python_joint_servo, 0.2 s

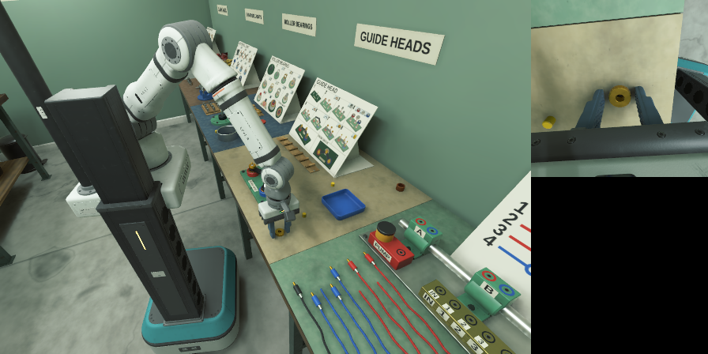R joints 124 47 100 0 32 38, -252 -453 14, 0 0 -100, -31 95 0, 40. Torso joints 568. Base. Camera -805 -400 637, 80 -3 -59, -8 -99 -6
arm.servo_j([2.173, 0.828, 1.752, -0.005, 0.561, 0.661])
arm.gripper.move(0.040)
torso.move(0.568)
base.move(0.000, 0.000, 0.000)

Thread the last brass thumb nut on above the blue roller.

arm.servo_j([2.173, 0.828, 1.751, -0.005, 0.562, 0.661])
arm.gripper.move(0.016)
